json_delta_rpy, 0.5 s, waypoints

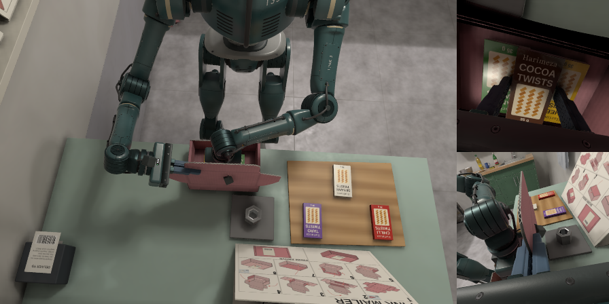R 527 -119 221, -3 95 -31, 100 2 -4, 2. L 451 -52 29, 0 -1 -100, 2 -100 1, 65. Base. Camera 814 -17 1063, -38 -2 -93, -6 100 0

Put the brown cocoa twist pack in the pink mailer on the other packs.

{"right": {"position": {"x": 0.2, "y": -0.3, "z": -0.1}, "rotation": {"roll": 0.0, "pitch": 0.1, "yaw": -0.1}, "grip": 0.00}, "left": {"position": {"x": -2.1, "y": 21.2, "z": 69.4}, "rotation": {"roll": -11.0, "pitch": -9.2, "yaw": 3.3}, "grip": 0.60}, "base": {"forward": -0.1, "left": 0.0, "turn_left": 0.0}}
